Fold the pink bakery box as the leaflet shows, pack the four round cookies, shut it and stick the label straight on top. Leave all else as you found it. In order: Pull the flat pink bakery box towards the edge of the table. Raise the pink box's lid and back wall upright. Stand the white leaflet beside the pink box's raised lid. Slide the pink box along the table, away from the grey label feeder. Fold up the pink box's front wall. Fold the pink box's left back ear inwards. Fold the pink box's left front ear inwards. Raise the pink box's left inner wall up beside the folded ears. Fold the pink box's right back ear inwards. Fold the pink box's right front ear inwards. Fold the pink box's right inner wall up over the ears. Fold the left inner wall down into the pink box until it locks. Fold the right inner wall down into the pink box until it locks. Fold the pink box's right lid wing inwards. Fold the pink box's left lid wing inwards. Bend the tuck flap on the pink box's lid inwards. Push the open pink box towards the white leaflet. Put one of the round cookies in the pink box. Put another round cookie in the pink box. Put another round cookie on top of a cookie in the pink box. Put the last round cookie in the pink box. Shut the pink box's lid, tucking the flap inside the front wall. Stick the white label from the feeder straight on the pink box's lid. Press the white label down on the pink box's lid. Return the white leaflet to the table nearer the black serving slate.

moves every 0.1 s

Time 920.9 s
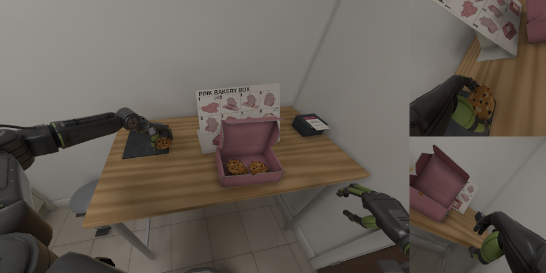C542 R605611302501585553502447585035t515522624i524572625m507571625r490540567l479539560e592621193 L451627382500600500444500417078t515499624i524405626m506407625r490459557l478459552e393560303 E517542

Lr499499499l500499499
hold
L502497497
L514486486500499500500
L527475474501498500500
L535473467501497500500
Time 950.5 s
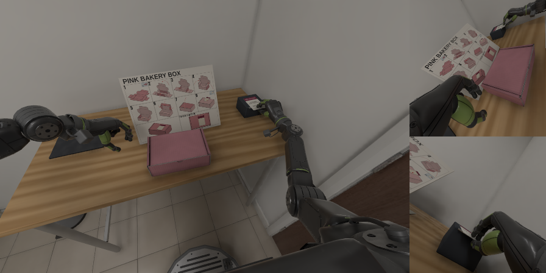C547 R573621416474555580483416552002t515537625i524555625m507554627r490540566l478539560e576615293 L429602340509599507458510410035t515478624i523428625m506429625r490460566l479461560e374550250 E488547

Rt500501499i500495500
Rt501507498i499499499m499494498l500500499
Rt501514496i499498498m499492497r500500497l501500497
Rt502519494i498497498m499491496
Ri499495498
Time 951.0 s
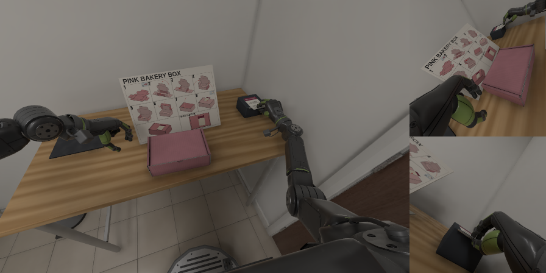C547 R573620416474554580483416551000t515541624i523554625m506554627r490540564l479539557e576615293 L429602340509599507458510410035t515478624i523428625m506429625r490460566l479461560e374550251 E488547

Rt502514495i499494498m499489495r500500497l501500497
Rm499489494
Rr500500497
R500501500r499500497l500500498
R500496500l500500498
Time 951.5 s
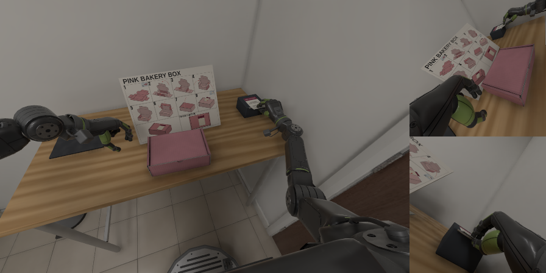C547 R573620416474554580483416551000t515541624i524553625m507553626r490540560l479539554e576615293 L429602340509599507458510410035t515478624i523428625m506429625r490460566l479461560e374550251 E488547

R499491500r500501497l500501498
R499487501
R499484502
R499481502m499491496r499501499l500501499
R499481503
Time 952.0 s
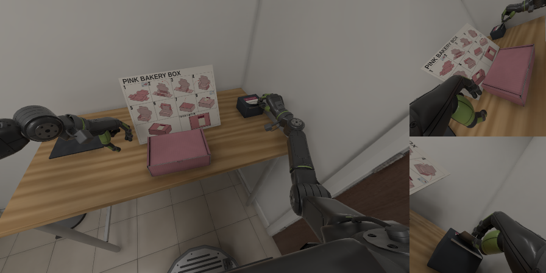C547 R572613417474555580483416552000t515542624i524553625m507552626r490541557l479541552e579613294 L429602339509599507458510410035t515478624i523428625m506429625r490460566l479461560e374550250 E488547

R499481504
R498479505t501512496r500501499l500501499
R498477504
R499475503e511491505
R500473502e513490505
